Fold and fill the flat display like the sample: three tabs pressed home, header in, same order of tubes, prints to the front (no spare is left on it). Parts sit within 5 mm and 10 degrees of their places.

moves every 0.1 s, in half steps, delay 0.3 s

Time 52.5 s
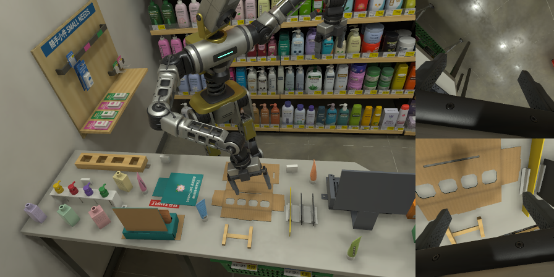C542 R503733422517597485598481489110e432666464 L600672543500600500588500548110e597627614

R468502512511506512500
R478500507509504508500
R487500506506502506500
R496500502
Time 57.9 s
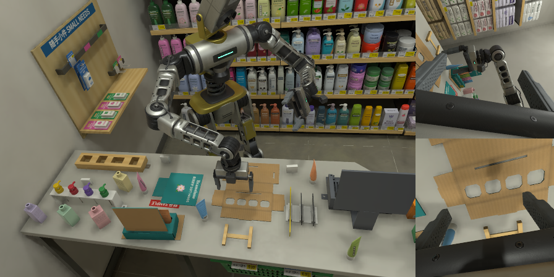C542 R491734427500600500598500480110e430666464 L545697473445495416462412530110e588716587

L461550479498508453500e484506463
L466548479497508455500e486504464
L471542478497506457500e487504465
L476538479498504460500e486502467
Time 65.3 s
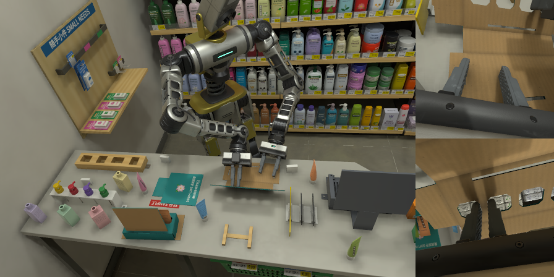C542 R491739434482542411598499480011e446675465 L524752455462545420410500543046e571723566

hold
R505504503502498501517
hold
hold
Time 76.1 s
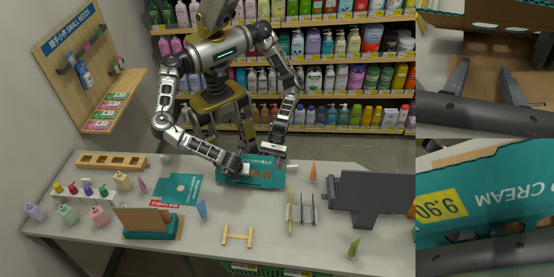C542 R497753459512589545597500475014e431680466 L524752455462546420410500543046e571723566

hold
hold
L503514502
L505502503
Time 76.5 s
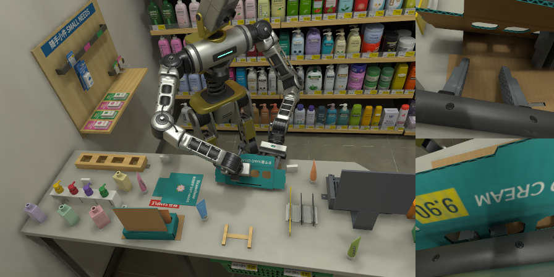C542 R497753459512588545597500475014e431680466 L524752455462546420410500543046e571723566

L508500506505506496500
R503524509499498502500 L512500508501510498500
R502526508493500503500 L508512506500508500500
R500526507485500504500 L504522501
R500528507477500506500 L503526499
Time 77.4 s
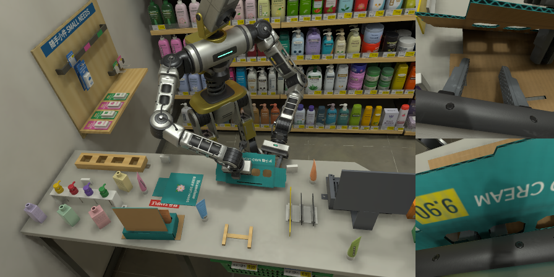C542 R497753459509594533597500475014e429678465 L525752456458546422412501548046e575721566

R498536506470498509500
R499536504470498509500e518498498
R499536504470498509500e524496497
R499534504470498509500e526502498
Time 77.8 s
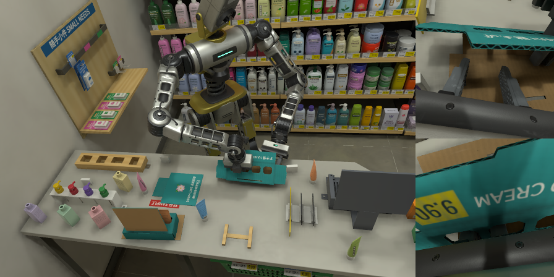C542 R497754459503600509597500475014e430674465 L525752456458545422412501548046e575721566

R499536504469500511500
R499536504472500510500
R499536504477500509500
hold
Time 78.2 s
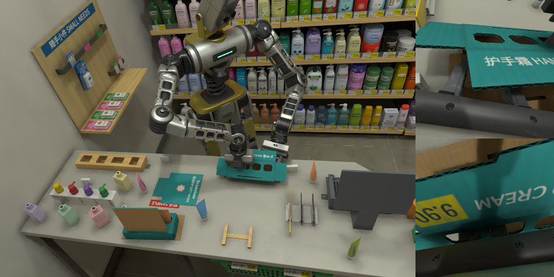C542 R497754459498599488597499475014e433672464 L525752456458545422412501548046e575721566

hold
hold
R498532503512500501500
R499526502526500498500
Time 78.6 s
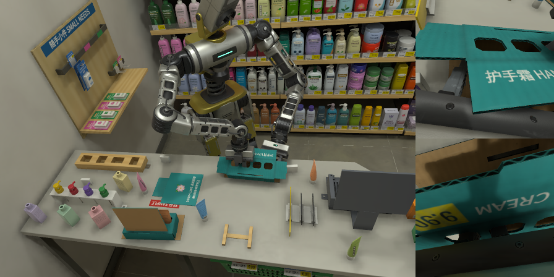C542 R497754459495597476597499475014e435672464 L525752456458545422412501548046e575721566

R500518500529498496500
R500510500524498497500
R502504501516500498500
R502498504513500499500
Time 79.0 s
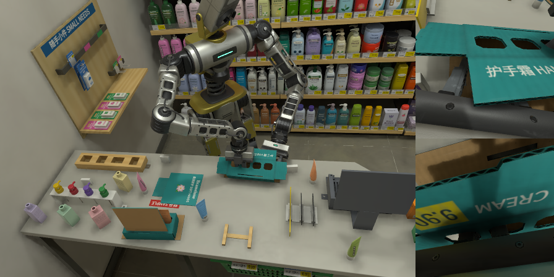C542 R497754459498599487597499475015e432672464 L525752456458545422412500548046e575721566

R503498509519500496500
R506498513528500494500
R506502516532500492500
R506504516533500493500
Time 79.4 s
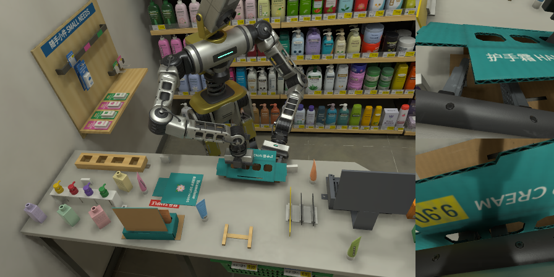C542 R497753460500600500597500475014e430673464 L525752456458545422412500548046e575721566

R505506518534498492500
R506508516532498492500
R503516509519500496506
R502522504508500498500
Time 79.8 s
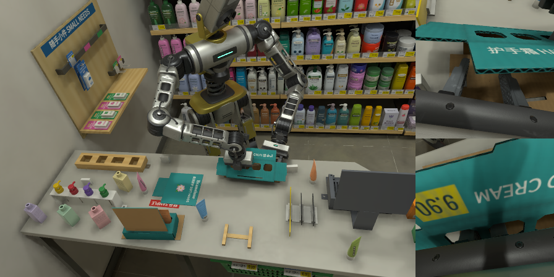C542 R498753463506597522597500475013e429676465 L525752456458545422412500548046e575721566

R502524504
hold
hold
hold
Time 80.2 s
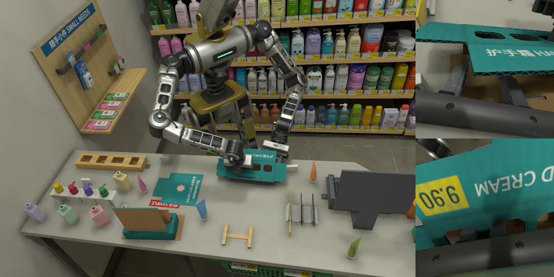C542 R499753464509594533597500475012e429678465 L525752456458546422412501548046e575721566

hold
L504518505
L505510511
R502526504494500501500 L509502526
R502528504486500503500 L514494543
R502530504477500506500e509490497 L519492568
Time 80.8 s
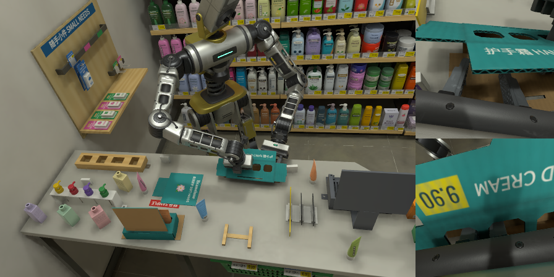C542 R499753464509594534597500475012e429678465 L525752457458547422412500548046e576721566

R502532504471498507500 L523494588
R501532503470498509500 L525486589
R501534503470498509500 L521472581
R501534503470500509500 L516448566e536470558
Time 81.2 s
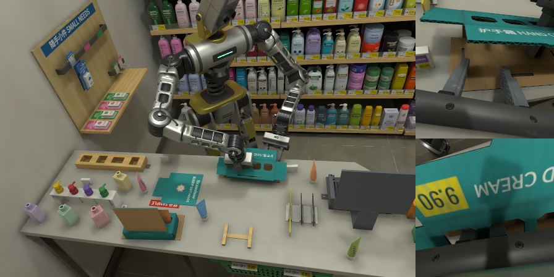C542 R499754465505598518597500475012e430674465 L529750472459548423412501548046e581721580

R501534503470498509500 L514428548503500499500
R501534503470498509500 L512424522508500498500
R501534503467500509500 L508434498517498497500
R501536503470500509500 L506456473527494492500
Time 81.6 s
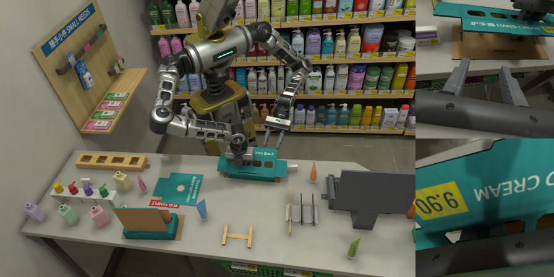C542 R499754465500600496597499475012e433672464 L533739487459549423412501548046e588716593

R501538503477500509500 L504480455537492488500
R499538502486500507500 L503496442543490486500
R499538502 L505504438544488484500
L507510440545486482500
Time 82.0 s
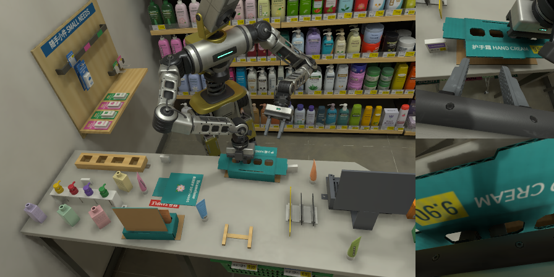C542 R499754465496598480597498475013e437671464 L534729483465564432410498544046e590713579

L506516441545486482500
L506518441544486481500
L506520444541486482500
L507516454534488484500
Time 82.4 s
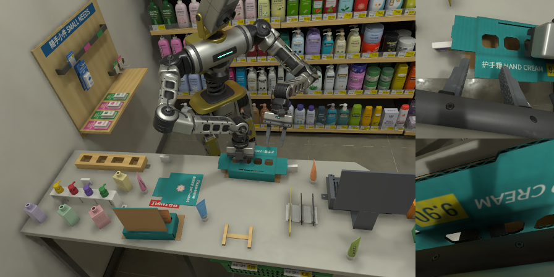C542 R499754465496598479597498475013e437671464 L534730471480587455406496534046e582707552

L505512467525492488500
L505508482512496493500
L504506493504498498500
hold
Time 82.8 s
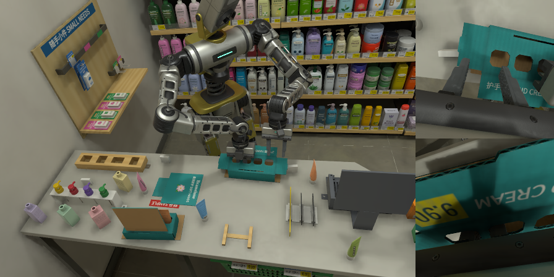C542 R499754465496598479597498475013e437671464 L535733461494597478403500525046e571697535

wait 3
L503504495
L504506493
hold
hold
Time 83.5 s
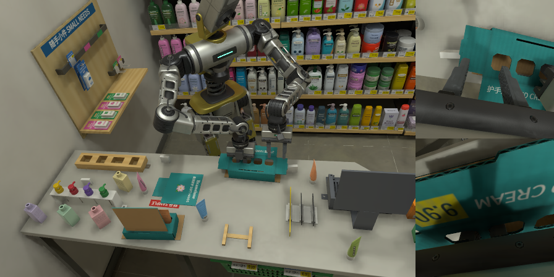C542 R499754465496598479597498475013e437671464 L535733461496598480403501525046e570697534

R499538502491500506500
R498538503486500507500
R498538503480500508500
R499538502480500508500
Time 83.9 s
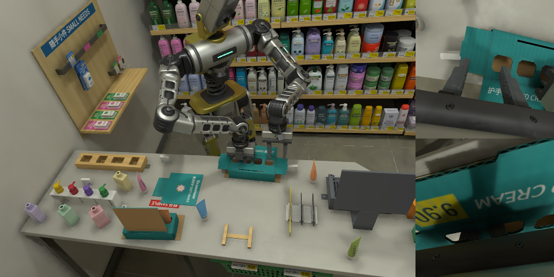C542 R499754465496598479597498475013e437671464 L535734460496598480403501525046e570697534

hold
hold
hold
R491540503 L501504498
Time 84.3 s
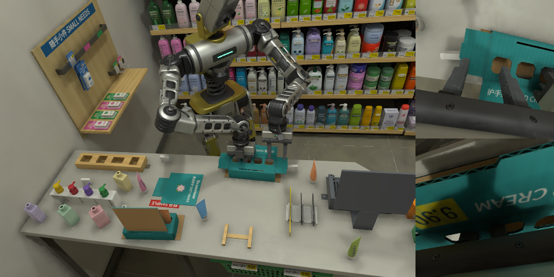C542 R499754465495596474597498476013e439671464 L535734460496598480403501525046e570697534

R485540504 L498504499
R479540506 L494502498
R476540508 L491502499
R474540507 L493502500
R474540507 L493502500
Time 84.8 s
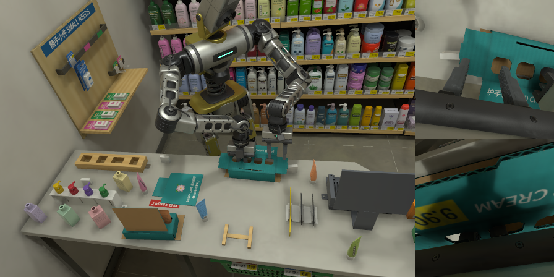C542 R499754465495596473597498476013e438671464 L535734460496598480403501525046e569697534

R478540504
R482540502
hold
R483540503 L501502498
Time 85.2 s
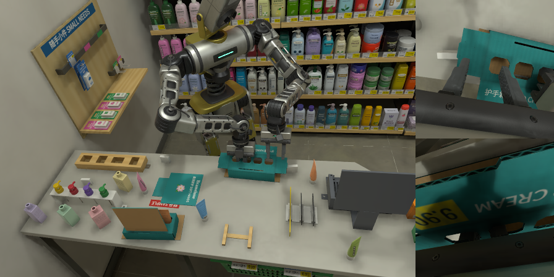C542 R499754465495596473597498475013e438671464 L533734461495598480403501525046e569697533

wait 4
L499500497
hold
hold
hold
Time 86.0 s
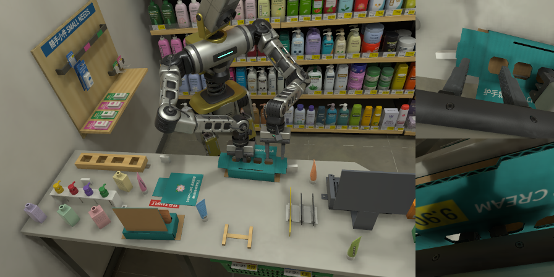C542 R499754465495596473597498475013e438671464 L533734461496598480403501525046e569697533

R478540504 L498502499
R472540506
R469540506
hold
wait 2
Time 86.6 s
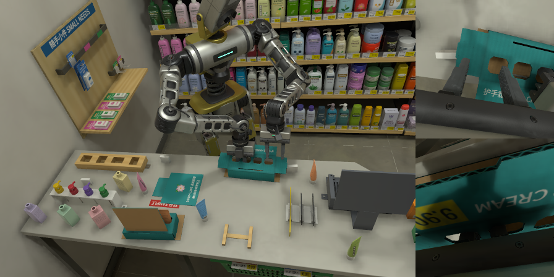C542 R498754465495596473597498475013e437671464 L533734461495598480403501525046e569697533

R483540501
R491540499
R494540498
hold
hold
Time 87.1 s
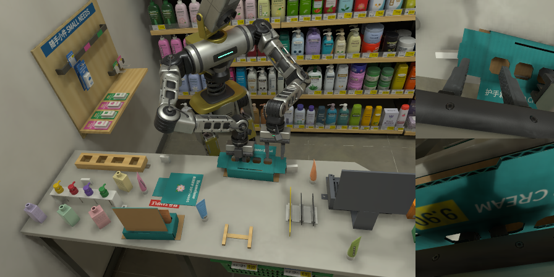C542 R498754466495596473597498475013e438671464 L533734461496598480403501525046e569697533

L508522496
L512536493
L511530495
hold
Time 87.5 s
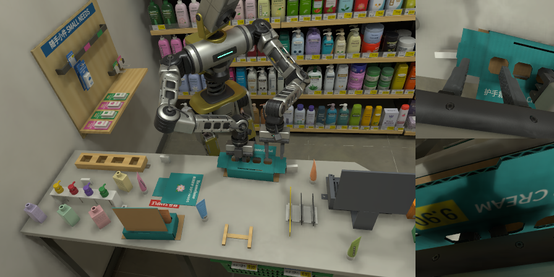C542 R498754466495596473597498475013e438671464 L533735461496598479403501525046e569697534

L502504497500502500500
hold
hold
hold
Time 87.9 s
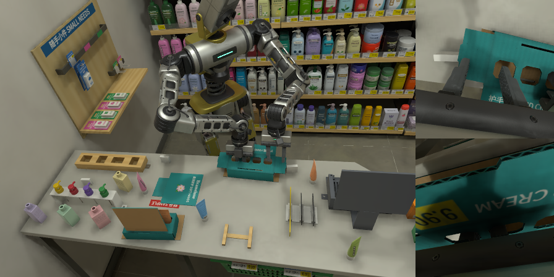C542 R498754466495596473597498475013e438671464 L534738461496598479403501525046e569699534

hold
hold
L503502495
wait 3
L499522494
L497540491502500501488
